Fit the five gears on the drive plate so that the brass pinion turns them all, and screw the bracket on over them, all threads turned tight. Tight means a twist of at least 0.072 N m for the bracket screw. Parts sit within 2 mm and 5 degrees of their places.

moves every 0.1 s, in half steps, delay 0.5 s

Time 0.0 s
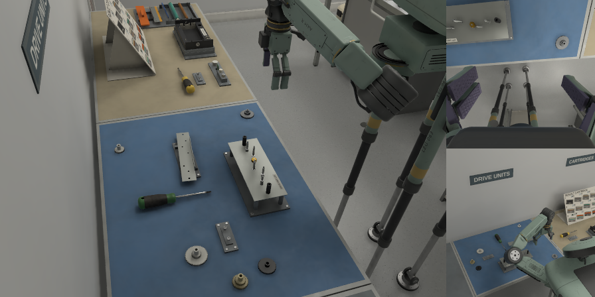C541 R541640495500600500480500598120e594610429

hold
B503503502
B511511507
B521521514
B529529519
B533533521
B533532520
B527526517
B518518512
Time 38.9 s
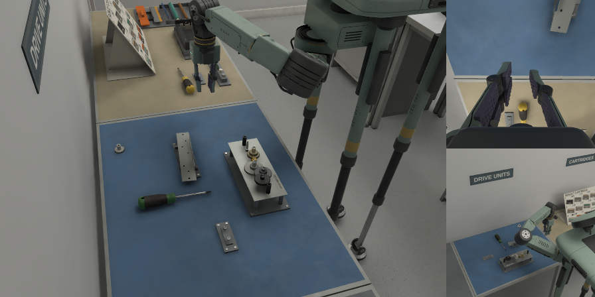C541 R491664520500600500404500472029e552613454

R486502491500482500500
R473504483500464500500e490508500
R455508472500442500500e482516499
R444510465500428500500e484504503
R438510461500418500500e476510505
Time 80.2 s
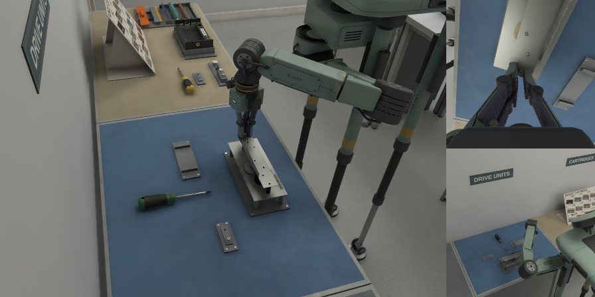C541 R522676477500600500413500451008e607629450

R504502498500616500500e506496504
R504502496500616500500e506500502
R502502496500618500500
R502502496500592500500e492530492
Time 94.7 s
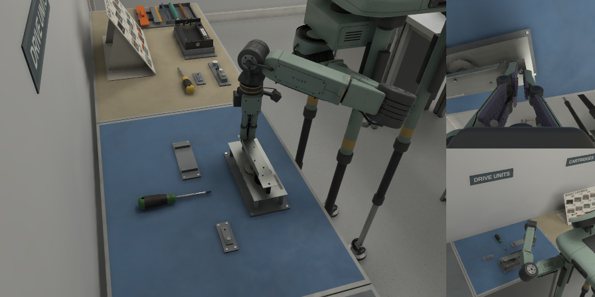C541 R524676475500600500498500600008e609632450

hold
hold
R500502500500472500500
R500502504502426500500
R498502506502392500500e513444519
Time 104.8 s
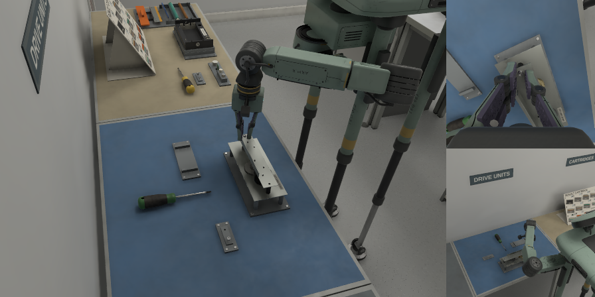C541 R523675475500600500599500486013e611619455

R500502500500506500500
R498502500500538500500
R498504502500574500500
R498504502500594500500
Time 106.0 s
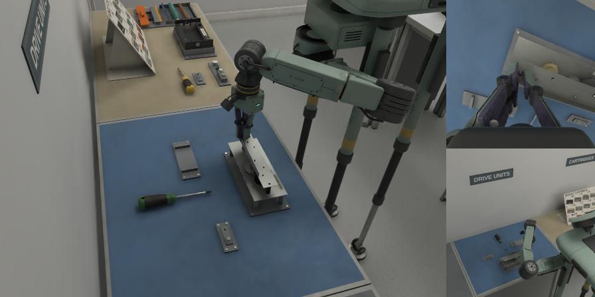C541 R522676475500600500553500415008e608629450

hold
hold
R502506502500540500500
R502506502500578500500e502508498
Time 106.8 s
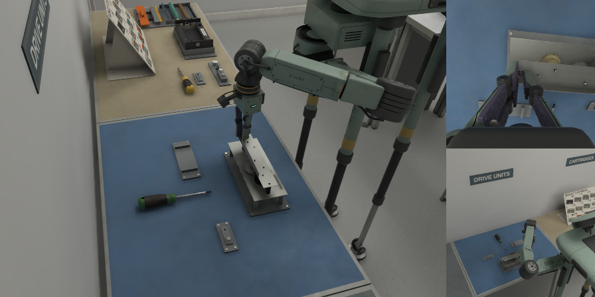C541 R522676475500600500535500406008e608628451

Re502496502
hold
hold
R500506502500528498500
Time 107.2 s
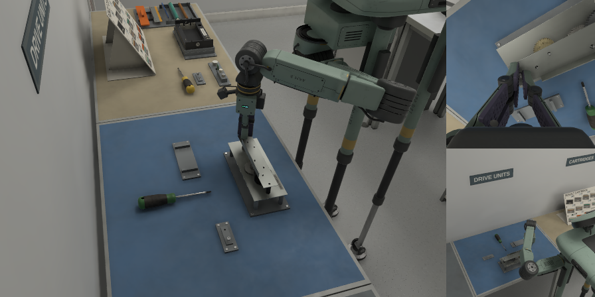C541 R523676475500600500474500404005e609629451

R500506502500558498500
R500506502502574500500e500504500
R500506502502570500500
R502506502500546500500
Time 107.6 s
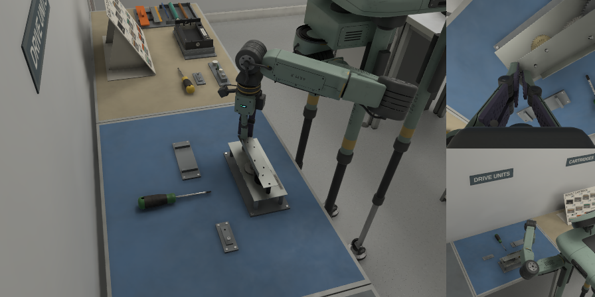C541 R523676475500600500468499405004e609627451

R502506504500520498500
hold
hold
R502502502502524498510
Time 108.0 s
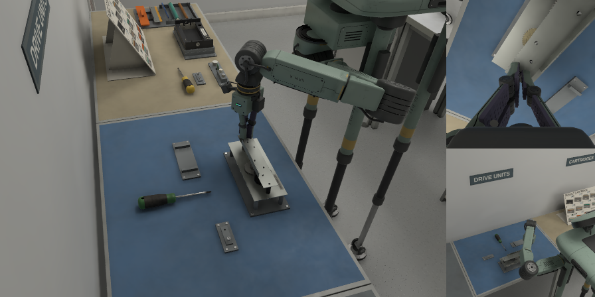C541 R522676475499600500435499424002e608629451

R502498502502546498500e502498500
R504494502500558498500e504480506
R506490504500558500500
R508484504500544498500
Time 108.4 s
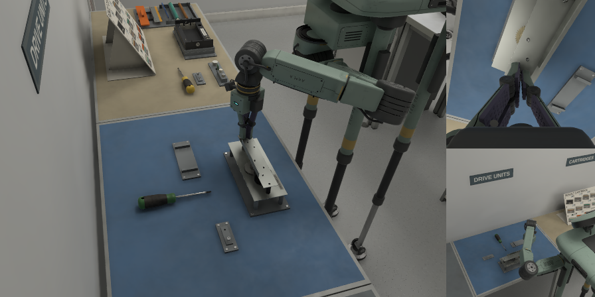C541 R522676475499600499425499434001e608630450

R506480502502526498500
hold
hold
hold
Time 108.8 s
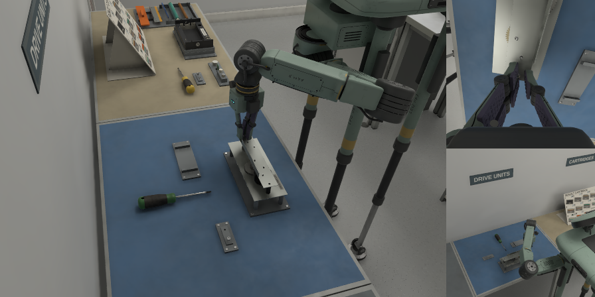C541 R522676475500600499409499459013e608629451

R500500500
R500496500e502492502
R500482500e508468510
R500466496e509448518
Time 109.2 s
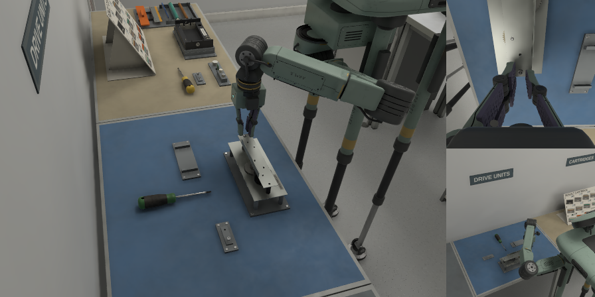C541 R523673475500600500403500475016e608630450

R497462476498496500500e509456516
R492472450500492500500e506480508
R488490415500486500500
R487504391500482500500
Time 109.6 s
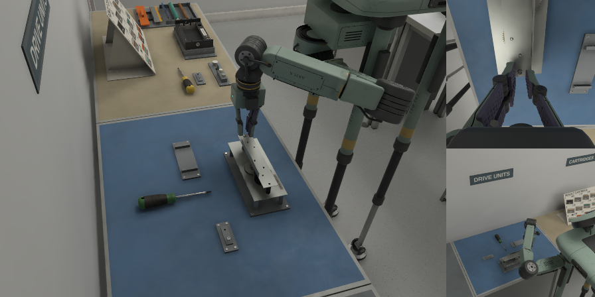C541 R523672475500600500403500475016e608629450

R486512385500480500500
R486512383498480500500
R486516383498480500500
R484524381498480500500
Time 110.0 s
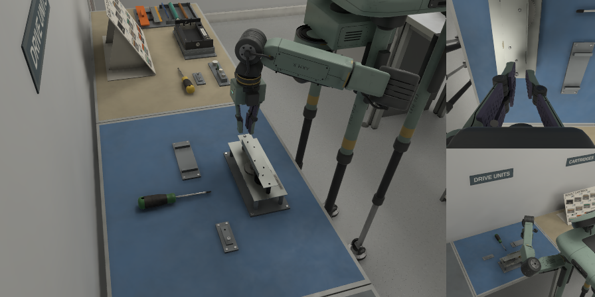C541 R522666468500600500404500471016e609621453

R484532385498480500500
R483538387498480502500
R485540389498482502500
R485542389498482500500
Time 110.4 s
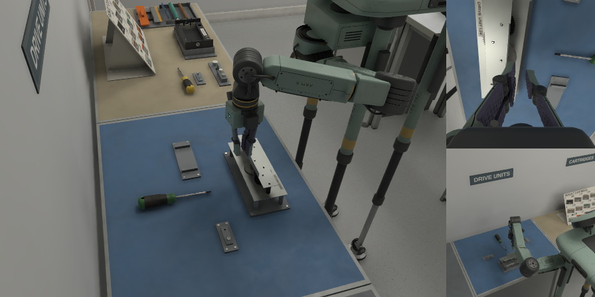C541 R519668444500600501409501458016e607624452

R483542387496480500500
R485542393496482500500
R488542417498486500500
R491540447498490500500
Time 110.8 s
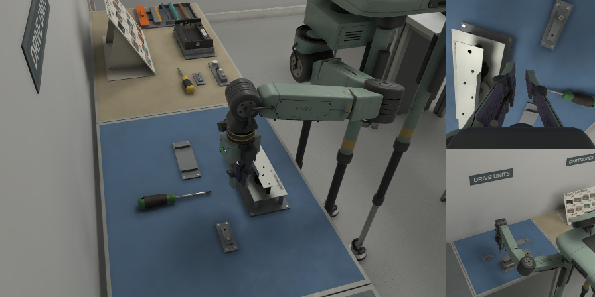C541 R516674421500600501416501445016e601628449

R495532476
R498522492
R498512500
hold
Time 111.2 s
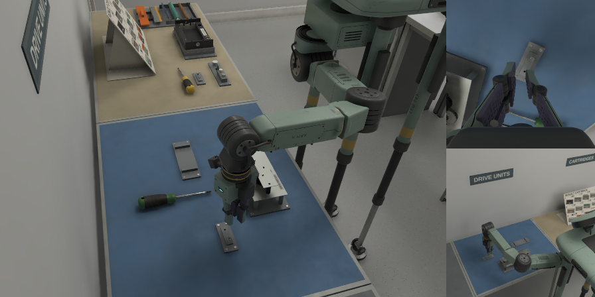C541 R513682398500600501424501435016e591632445

hold
hold
R500510500
R500520500
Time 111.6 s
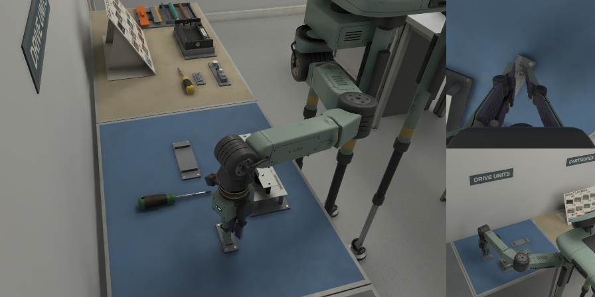C541 R512688394500600500426501433016e586636444

R500524500
R500520500
R500514500
hold
hold
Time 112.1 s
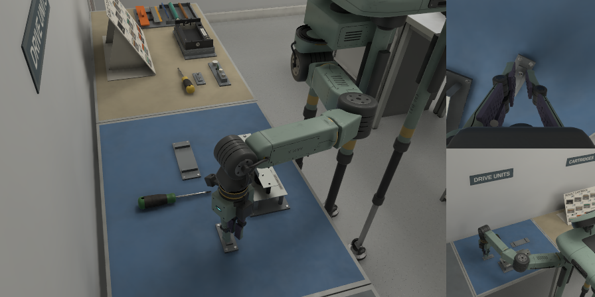C541 R512689394500600500426500433016e587636444

hold
R500500500500500500484
hold
hold
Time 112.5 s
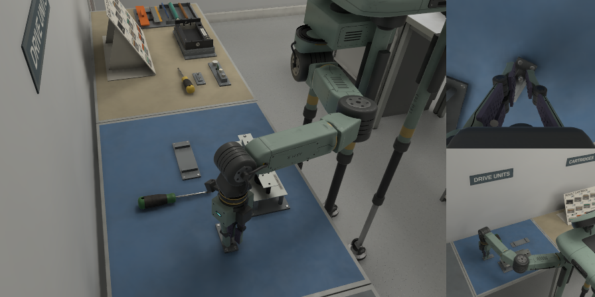C541 R512693394500600500426500433016e587638444

hold
hold
hold
R500492500
R500480500
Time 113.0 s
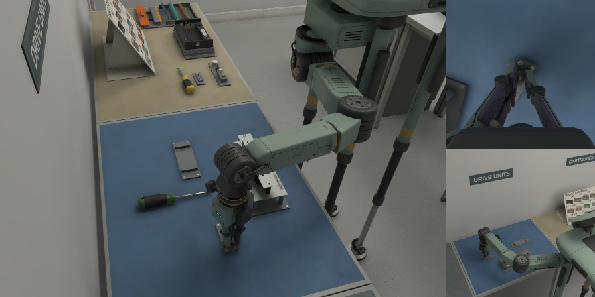C541 R512693394500600500426500433009e587638444

R504466504500492500500
R509460512500478500500
R519456525500458500500
R528458537500434500500
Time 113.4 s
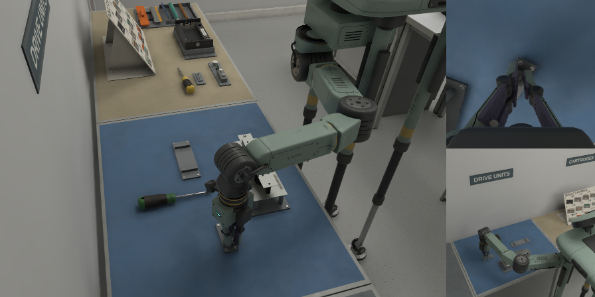C541 R512693394500600500426500433008e587638444

R534462546500420500500
R536462550502414500500
R536464552502412500500
R538466550502412500500
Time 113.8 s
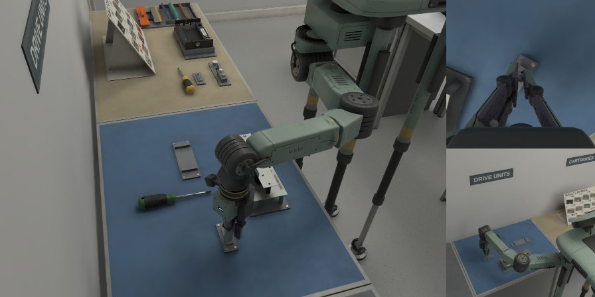C541 R513688395500600500431500428008e588635444

R538468550502412500500
R536474548502412500500
R536478550502412500500
R538482550502412500500
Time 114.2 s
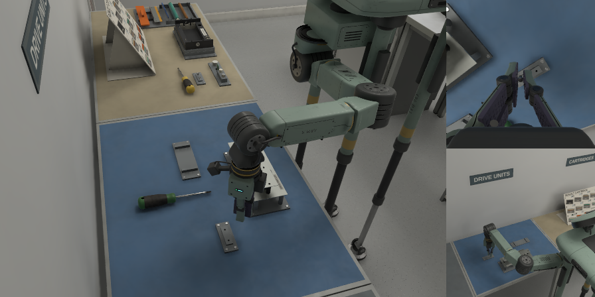C541 R519679404500600499476499403008e598629447

R538482550500412500500
R536482550500412500500e543484528
R530490542502424500500e537500520
R521506529502448500500e525504513
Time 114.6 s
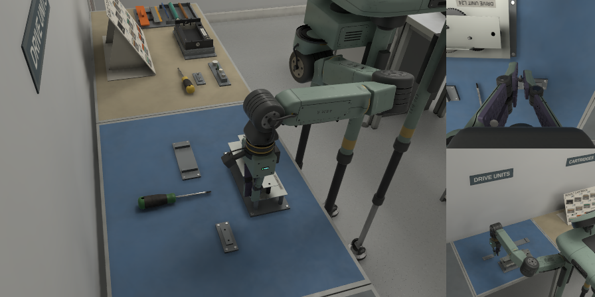C541 R527673414500600500538500407008e608622453

R513518517502470498500
R506520506
R500514500500496500500
hold
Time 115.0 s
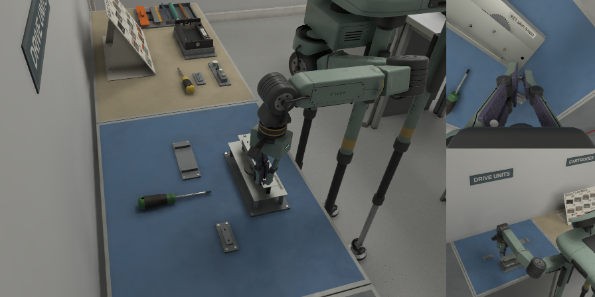C541 R534669424500600499585500447008e618616459

hold
R500500500
hold
R502502500
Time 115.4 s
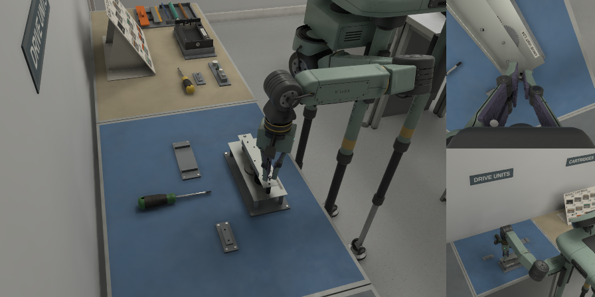C541 R538671429500600500596500470008e621617461

R502504498
R502506498
R500508498
R500508500
R500508500
R500506500
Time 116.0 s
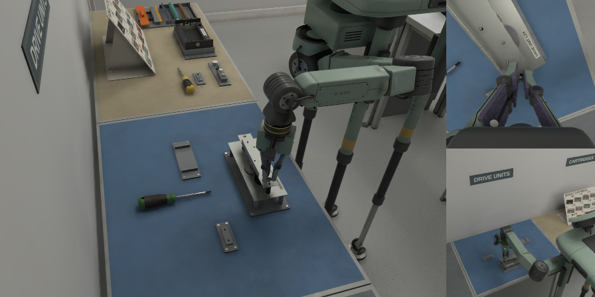C541 R537672428500600500596500471008e621617461

hold
hold
hold
R500502500
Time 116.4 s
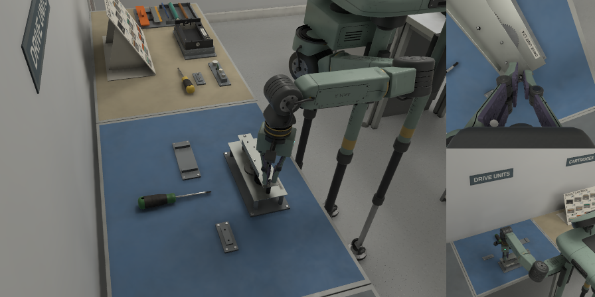C541 R538674428500600500596500471008e622618461

R500506500
R500508500
hold
R500504500
R500504500500508500500
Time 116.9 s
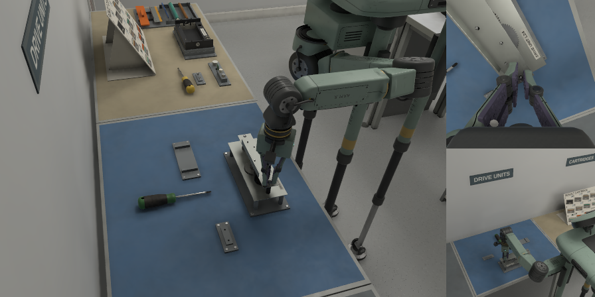C541 R538674428500600500596500471008e622618461

R502502498500548500500
R504502498500592500500
R504502496500614500500
R504502494500618500500
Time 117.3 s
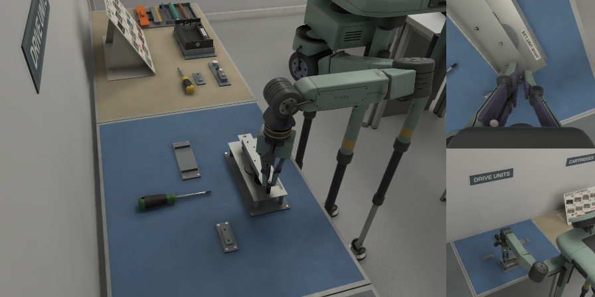C541 R538675428500600500596500471008e622618461

R502502494500620500500
R502502494500620500500
R500502494500620500500
R498502494500622498500e494502496
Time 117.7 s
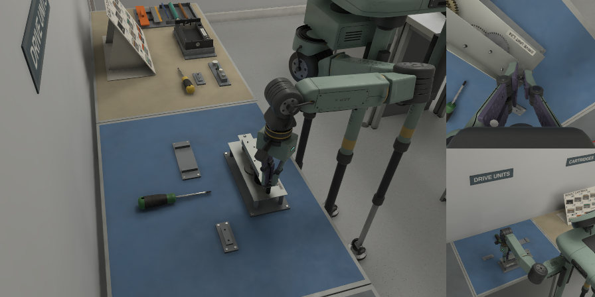C541 R538675428500600499575500434008e622621460

R496502494500622498500
R496502494500620500500e492500496
R494502496500620500500e496492500
R494502498500618500500
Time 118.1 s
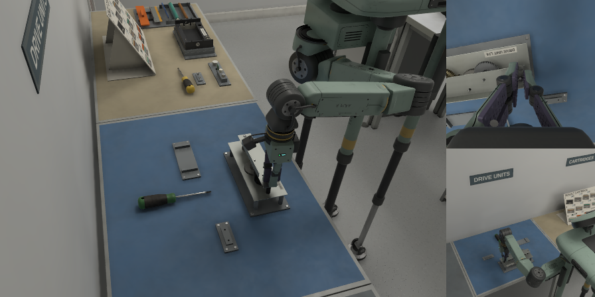C541 R539675427499600500501500400008e623629458

R494502498500620500500e492510494
R492502500500622500500e498496500
R494502502500618500500e498496500
R494502502500620500500
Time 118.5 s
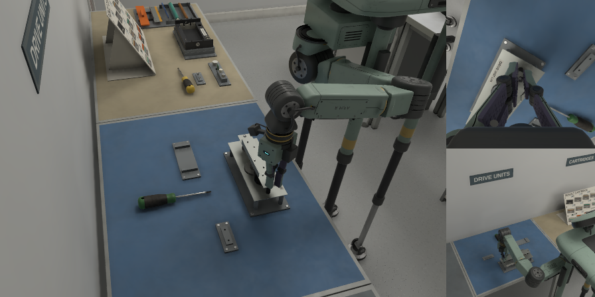C541 R538675425500600500424500435008e622630457

R494502504500618500500
R496502504500610500500
R498502504500572500500
R500502502500528500500
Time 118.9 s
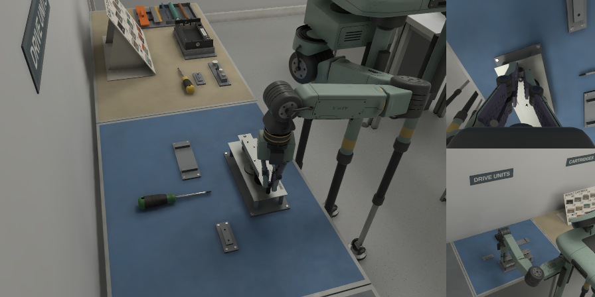C541 R537675425500600500401500515008e620629456

hold
R500502500
R500502500500498500510
R500502500500498500505
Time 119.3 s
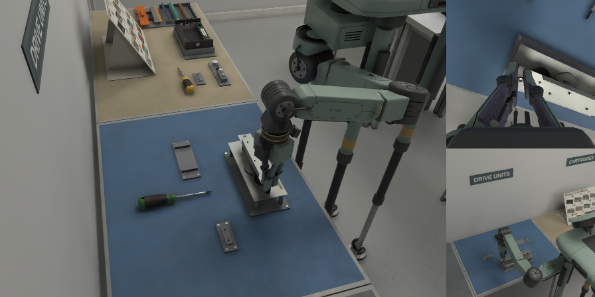C541 R536675426500600500444500583008e619634455

R500502500
hold
R500502500500492500500
R502502498500452500500
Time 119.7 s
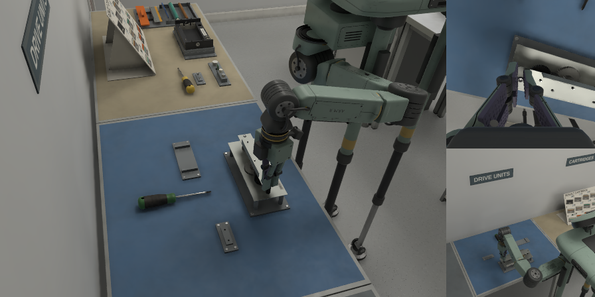C541 R536675426500600500446500584008e619634454

R504500496500408500500
R504500496500384500500
R506500496500378500500e507466512
R506500496500378500500
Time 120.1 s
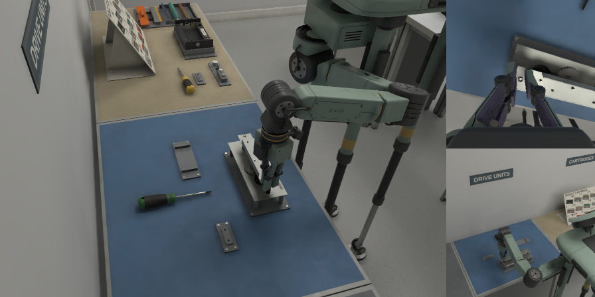C541 R536676426500600500446500584013e619634454

R506500498500380500500
R506500502500380500500
R506500502500380502500
R506500504500382502500
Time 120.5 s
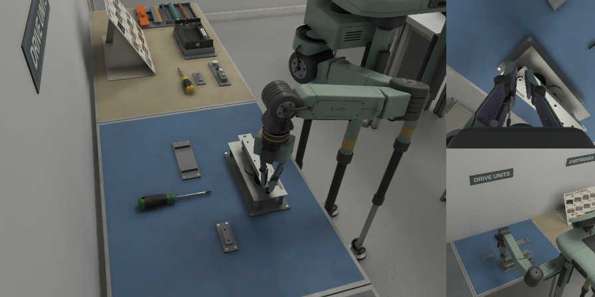C541 R536675425500600500406500535013e620631456

R506500504500382500500
R504500506500380500500e502484508
R502500506500380500500e504490506
R500500506500380500500e504510498
